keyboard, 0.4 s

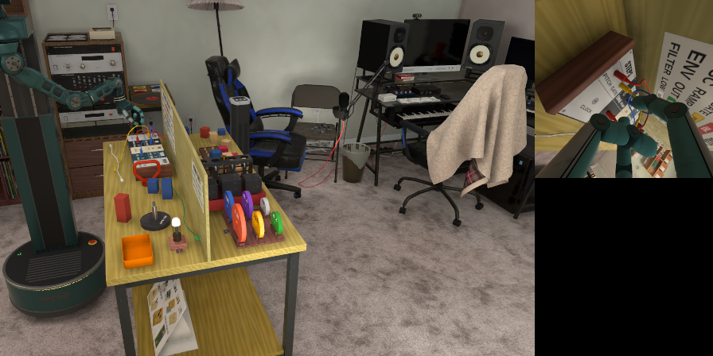R -685 842 2309, 66 65 -37, 51 -76 -41, 32, tips 0 29 107, 19 11 152, -19 11 152. Base. Camera 1792, 1 45 89, 100 -3 0

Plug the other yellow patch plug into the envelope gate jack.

> r17 x1
